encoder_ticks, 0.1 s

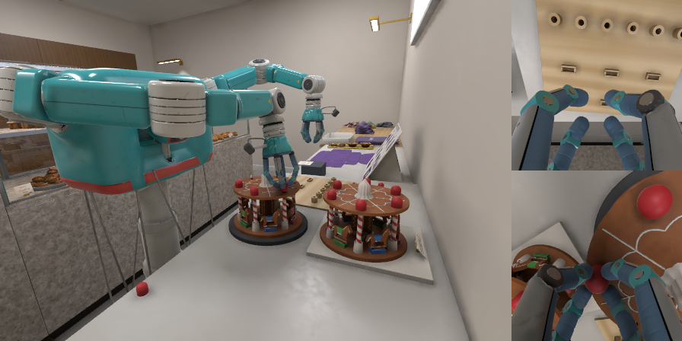R joints 87 6 -72 77 71 -96 -20, 433 67 1006, 20 -11 -97, -26 95 -17, 18, tips 0 -15 124, 15 0 124, 0 16 124, -16 0 123. L joints 99 95 -108 104 -74 73 -22, 403 480 1058, -1 -1 -100, 72 -70 0, 26, tips 0 19 123, 20 0 123, 0 -20 123, -19 0 123. Torso joints 516. Base. Camera 671 -536 1224, -45 85 -27, 89 45 -5
3040,2114,1226,2919,2857,958,1818,18,0,-15,124,15,0,124,0,16,124,-16,0,123,3169,3129,823,3229,1206,2883,1796,26,0,19,123,20,0,123,0,-20,123,-19,0,123,516,0,0,2048

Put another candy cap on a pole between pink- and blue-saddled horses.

3038,2114,1225,2919,2855,960,1819,3,0,-6,120,4,0,118,1,5,119,-7,0,119,3169,3129,823,3229,1206,2883,1796,26,0,19,123,20,0,123,0,-20,123,-20,0,122,516,0,0,2048
